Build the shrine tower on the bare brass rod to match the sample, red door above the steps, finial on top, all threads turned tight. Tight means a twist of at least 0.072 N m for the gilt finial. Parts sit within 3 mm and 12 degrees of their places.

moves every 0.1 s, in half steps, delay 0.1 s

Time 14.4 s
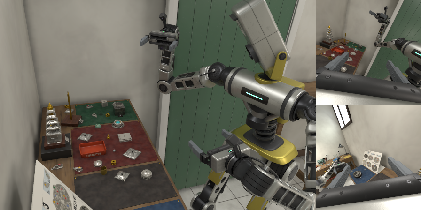C527 R501569508469507405405498531110e520636574 L544616425460507591591488541110e626648392

hold
R500494500 L500494500
R500480500e500480502 L500480500e500482500
R500464500e500464500 L500464500e500464500
R500456500e500456500 L500456500e500456500
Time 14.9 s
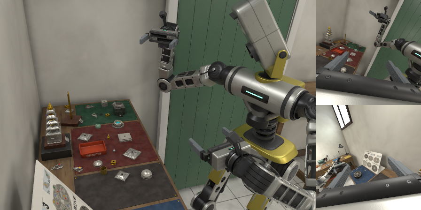C527 R501564508469507405405498531110e520631574 L544611425460507591591488541110e626644391

R500458500e500458500 L500458500e500458500
R500466500e501468496 L500466500e502462500
R500482500e501484494 L500482500e503478503
R500496500
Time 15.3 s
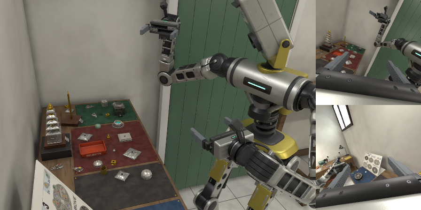C527 R501557508469507405405498531110e520624574 L544604425460507591591488541110e626637392

L500500500
hold
hold
R492514500502504499464 L502486499
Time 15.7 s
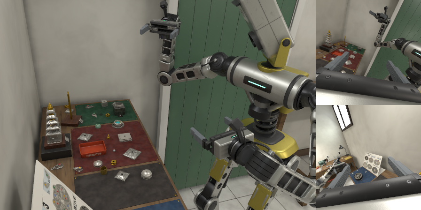C527 R501557508469507405405498531110e520624574 L544604425460507591591488541110e626637392

R483534502505508497500 L505472497
R472558503508512494500 L507460496
R464578503512516493500 L510456494
R458590504515518491500 L510454494
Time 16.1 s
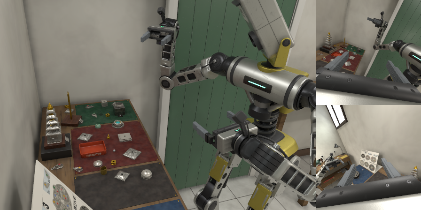C527 R495569509461514409408499540074e524632572 L546596424460507591591488541110e625633389

R455596505515520491500 L510454494
R455598505515522489500 L510454494
R459600506515522489500 L510454494
R463602507513522489500 L510454494
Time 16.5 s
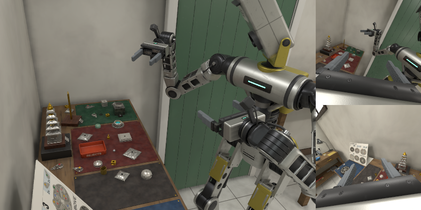C527 R486591510449527419416501554074e534644570 L548586423460507591591488541110e624628387

R467602508513522489500 L510454494
R471602509516522487500 L508460494
R476604512514522487500 L507468496
R480604513514522487500 L504482499
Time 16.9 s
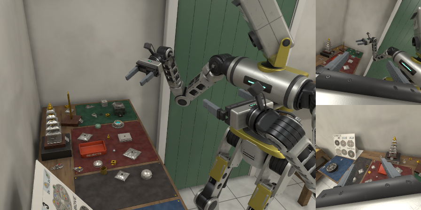C527 R479614512439540431426502567074e546653570 L550577421460507591591488541110e622623385

R484604513514522487500e556530490
R488604514512522486500e557528486
R492606515512522486500e557524488
R497606518512522485500e557520488 L500500500
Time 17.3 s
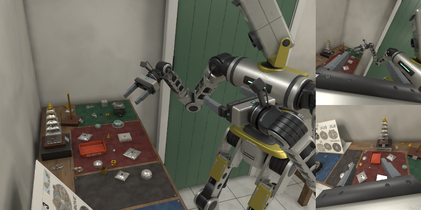C527 R476637515433552447438502579074e559659567 L550576421460507591591488541110e622623385

R501604519512522485500
R502600517512522486500
R503590513509520488500
R503566511507514489500
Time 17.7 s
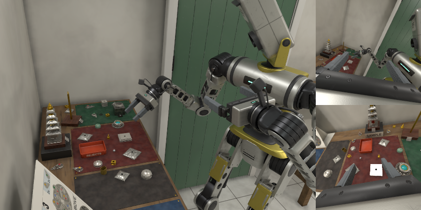C527 R476659519432563462452501588074e571662564 L550576421460507591591488540110e622623385

R502542507506508493500
R501522504503504497500
R502510500500502498500
hold
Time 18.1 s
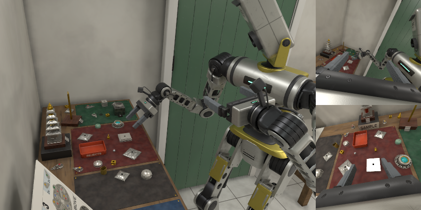C527 R477665520433566467456500590074e573663563 L550576421460507591591488540110e622623385

hold
hold
R492512500500500500504
R482526499
R471544499500502500500
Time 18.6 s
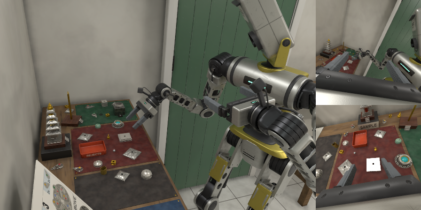C527 R476667520433566467456500590078e572663562 L550576421460507591591488540110e622623385

R466558497
R472560497
R482554499
R492540500
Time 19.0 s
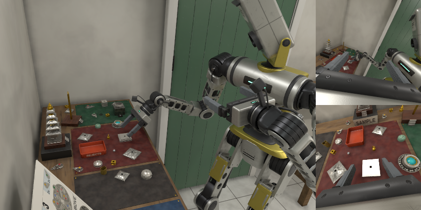C527 R469680519433566467457500590078e572664560 L550576421460507591591488541110e622623385

R498526500
R502514500
R502506500
R500502500
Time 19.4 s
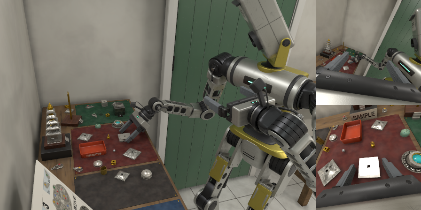C527 R469685519433566467457500590078e573664560 L550576421460507591591488541110e622623385

hold
hold
R500500500500500500470
hold
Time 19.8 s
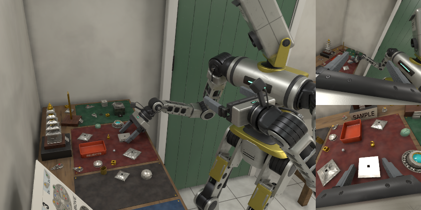C527 R469685519433566467457500590071e573664560 L550576421460507591591488540110e622623385

hold
hold
R500498500
R500482500
R498460501
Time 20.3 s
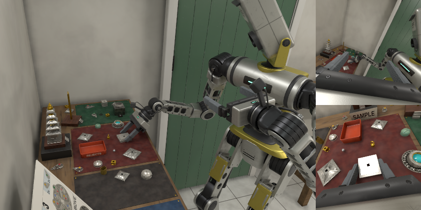C527 R469683519433566467457500590057e572664560 L550576421460507591591488540110e622623385

R491436510500504500500
R479420524500506500500
R458422541500512500500
R442434557500518500500e435488502
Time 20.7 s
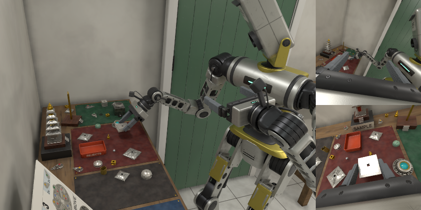C527 R464668524431566471461500592057e564662562 L550576421460507591591488540110e622623385

R433442567500520500500e434484500
R430442571500522500500
R430442571500522502500
R432444571501522502500
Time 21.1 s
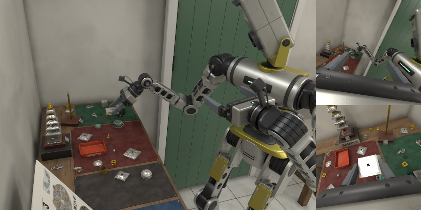C527 R449655540427566482477501597057e548657563 L550576421460507591591488541110e622623385

R433446569502522500500e436456525
R433444569500520500500e440438551
R436446566500520500500e446430556
R441450561500518500500e455430548
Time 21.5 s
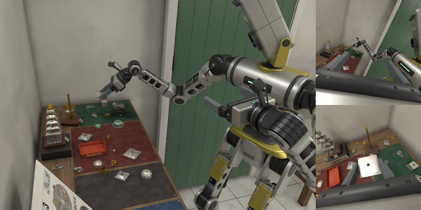C527 R434643555425566494492500600057e535644571 L550576421460507591591488541110e622623385

R455462546500514500500e467446531
R471474532500510502500
R486488515
hold
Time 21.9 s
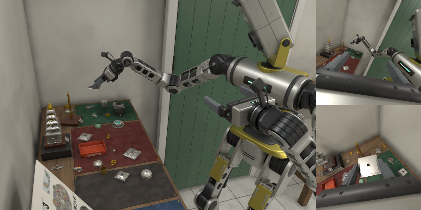C527 R427637563425566500500500600057e529636575 L550576421460507591591488541110e622623385

R500500500
hold
B501500500
B510500500
B525500500
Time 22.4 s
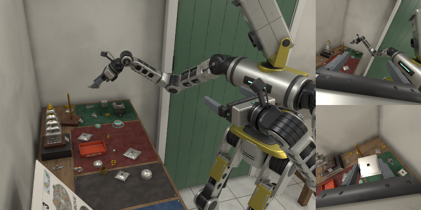C527 R426636562425566500500500600057e528636575 L550576421460507591591489541110e621623384

B537500500
B540500500
B531500500
B515500500
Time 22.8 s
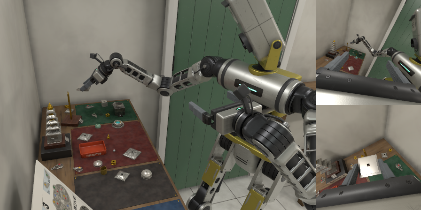C527 R412637551425566500500500600057e516636565 L535577410460507591591488540110e609623374

hold
hold
hold
hold
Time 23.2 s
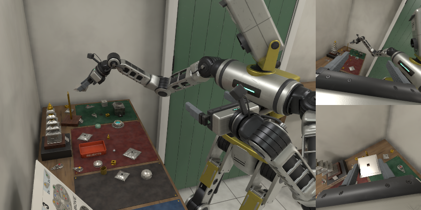C527 R413637552425566500500500600057e516636565 L536576411460507591591488540110e608623374

hold
hold
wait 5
R484502500
R464504497500500498500e477472500
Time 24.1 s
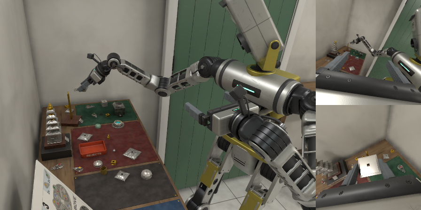C527 R412637552425566500500500600057e515636564 L536576410460507591591488540110e608623374

R441506495e462456496
R431510497502502499500e454456480
R441510497
R460508496500500500500
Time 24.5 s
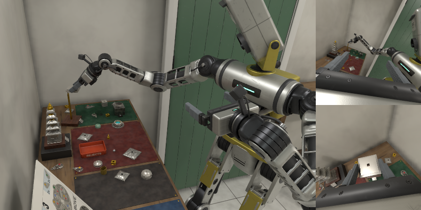C527 R399639551426567501501499600057e506627561 L536576410460507591591488541110e608623374

R480504497500500500500e485486492
hold
hold
hold
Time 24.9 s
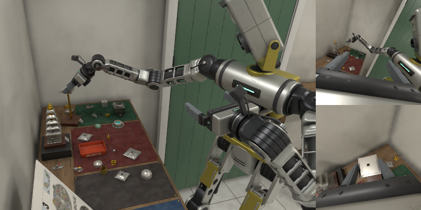C527 R396640551426567502501499600057e504625560 L536576410460507591591488541110e608623374

R500502500
R500506500
R501510502
R501512502
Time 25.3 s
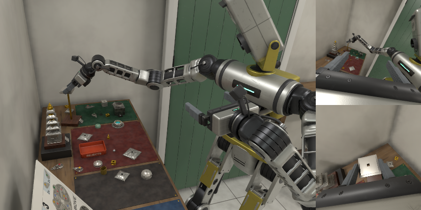C527 R396641551426568502501499600057e505626560 L536576410460507591591488540110e608623374

R500510500
R499510498
R500512500
R500512500
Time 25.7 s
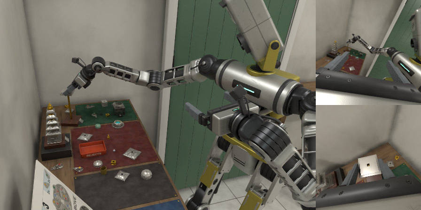C527 R396644551426567502501499600057e505627560 L536576410460507591591488540110e608623374

R500510500
R500512500
R500514500
R500512498
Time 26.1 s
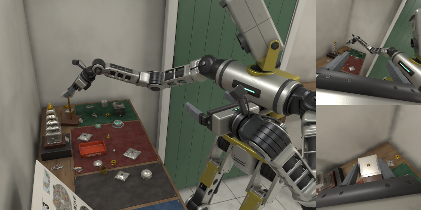C527 R396646551426568502501499600057e506627560 L536576410460507591591488540110e608623374

R500508498
R500506500
hold
hold
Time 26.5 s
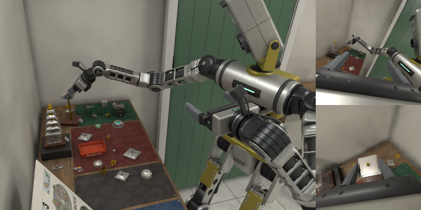C527 R396647551426568502501499600057e506628560 L536576410460507591591488540110e608623374

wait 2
R498512500
R498526500499500498500
R500542500
R500550500500500500500
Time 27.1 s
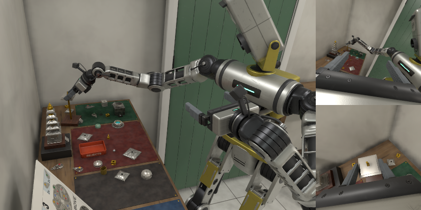C527 R396651551427568501501499600057e506629559 L536576410460507591591488540110e608623374

R502564500
R502572500
R501576502
R502572500
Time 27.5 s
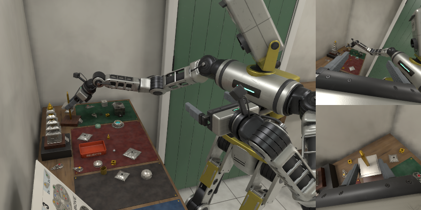C527 R396666551427568501501499600057e508634557 L536576410460507591591488541110e608623374

R502560500
R502548500
R502534500
R500524500
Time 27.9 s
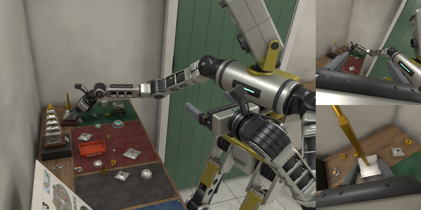C527 R396679551427568501501499600057e509636555 L536576410460507591591488541110e608623374

R500514500
hold
hold
R500506500500500500517
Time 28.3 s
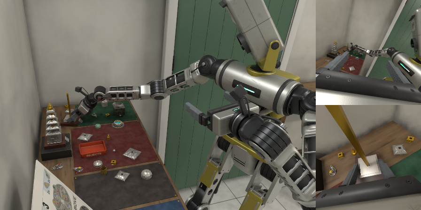C527 R396680551427568501501499600057e508636554 L536576410460507591591488541110e608623374

hold
hold
hold
R508500500e508508500
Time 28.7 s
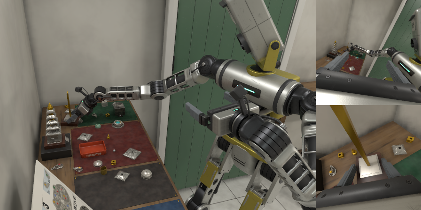C527 R396681551426567501501499600074e508636554 L536576410460507591591488540110e608623374

R520492501
R536478503500500498500
R552464507
R561464526500496498472
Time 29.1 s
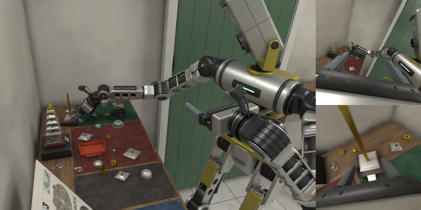C527 R404676552427568502501499600074e516639561 L536576410460507591591488540110e608623374

R561474551499492496500
R556482570499490496500
R552488579500488494500e550482556
R551490583500486494500
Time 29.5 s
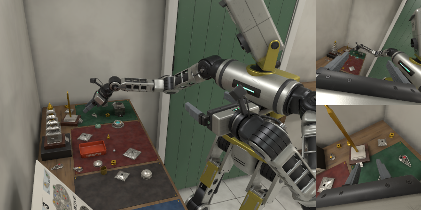C527 R417672566429571496494499600046e527636576 L536576410460507591591488540110e608623374

R549492583501486494500
R549492583501488494500
R549492583500490494500
R550494579499490496500
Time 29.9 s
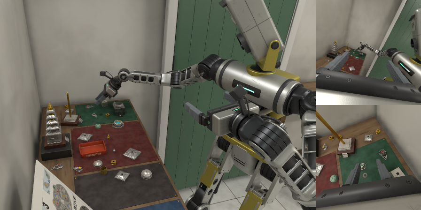C527 R428670584433574490484500599046e536633583 L536576410460507591591488540110e608623374

R545494574501488496500
R536496561501490496500
R524496541501494496500
R515498522
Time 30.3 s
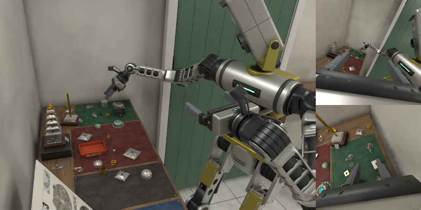C527 R436669597436575485477500597046e541631586 L536576410460507591591488540110e608623374

R507500512
hold
hold
hold
hold
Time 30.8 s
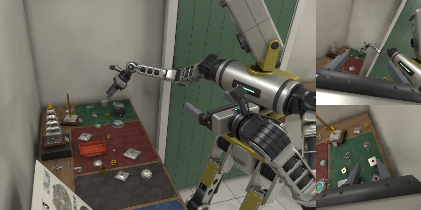C527 R437669599436576485477500597046e541630587 L536576410460507591591488540110e608623374

R489506501500500500508
R476514504
R467528506500502500500
R467538506
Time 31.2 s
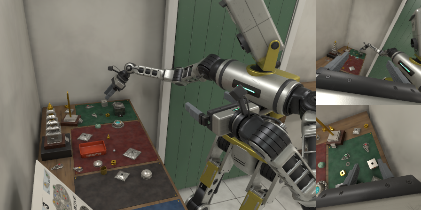C527 R432672599436576485478500597054e536630585 L536576410460507591591488541110e608623374

R479546503500502500500
R492546500
R500538500
R502524500
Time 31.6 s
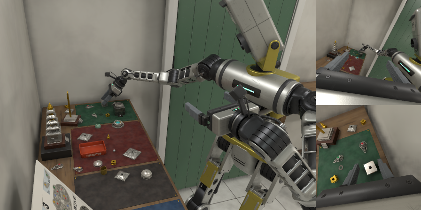C527 R430682600436576486478500598054e532631582 L536576410460507591591488541110e608623374

R500514500
R500506502
hold
hold
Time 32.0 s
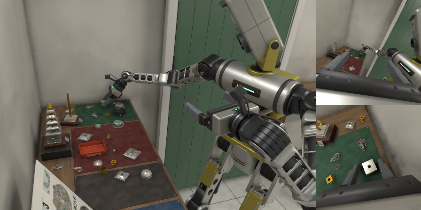C527 R430683600436576486479500598054e531632581 L536576410460507591591488541110e608623374

hold
R500500500500500500466
hold
hold
hold
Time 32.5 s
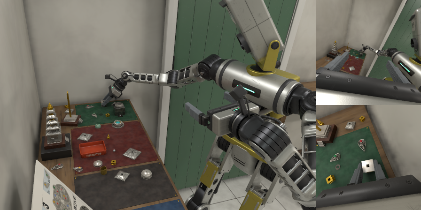C527 R430683600436576486478500598029e531632581 L536576410460507591591488540110e608623374

R500492500
R500476500
R505452497e515494512
R515430489
